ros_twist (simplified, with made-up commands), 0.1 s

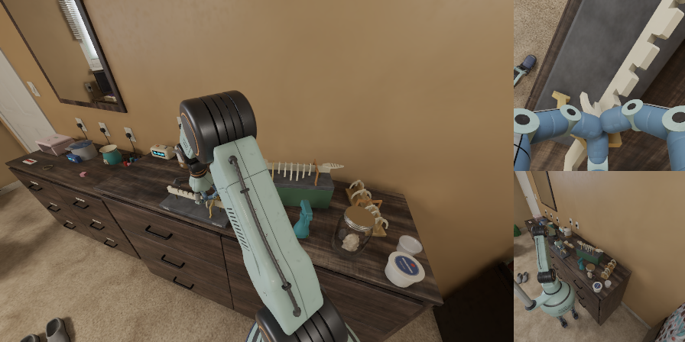R 447 -297 1016, 2 -12 -99, 8 -99 12, 2, tips 0 -6 130, 10 4 133, -10 4 133. Base. Head -64 36. Camera 8 132 1580, 36 -73 -59, -90 -44 0

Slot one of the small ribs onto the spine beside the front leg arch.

twist: {linear: {x: 0.000, y: 0.000, z: 0.000}, angular: {x: 0.00, y: 0.00, z: 0.00}}
gripper: {position: 0.001}
thumb: {thumb_x: 0.000, thumb_y: -0.020, thumb_z: 0.005}
index: {index_x: 0.040, index_y: 0.015, index_z: 0.020}
middle: {middle_x: -0.040, middle_y: 0.020, middle_z: 0.020}
cmd_vel: {linear: {x: 0.000, y: 0.000}, angular: {z: 0.00}}
head: {pan: 0.00, tilt: 0.00}
